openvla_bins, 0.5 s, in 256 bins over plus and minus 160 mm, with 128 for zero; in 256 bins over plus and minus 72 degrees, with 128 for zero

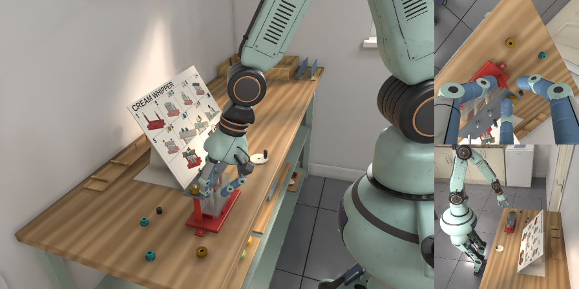R -6 98 731, -24 85 46, -96 -27 -1, 33, tips 0 -24 147, 21 12 146, -21 12 146. Base. Camera 1421, -7 -87 -49

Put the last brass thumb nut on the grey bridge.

122 139 125 130 121 123 108 128 116 128 138 133 128 118 133 128 128 128 128
